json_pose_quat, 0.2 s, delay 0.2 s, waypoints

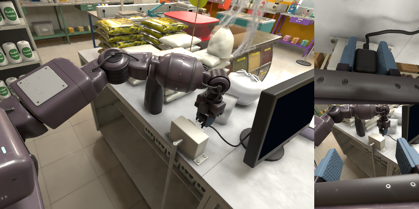R 331 -287 393, 66 74 -7, 75 -66 4, 94. L 756 31 97, -4 0 -100, 1 -100 0, 35. Camera 288 -226 548, 51 60 -62, 79 -61 6
{"right": {"position": [0.331, -0.287, 0.393], "rotation": [0.267, -0.662, -0.312, -0.628], "gripper": 0.094}, "left": {"position": [0.756, 0.031, 0.097], "rotation": [0.000, -1.000, -0.005, 0.018], "gripper": 0.035}}

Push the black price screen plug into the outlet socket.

{"right": {"position": [0.332, -0.287, 0.392]}, "left": {"position": [0.754, 0.031, 0.051], "rotation": [0.001, -0.998, -0.005, 0.064], "gripper": 0.026}}
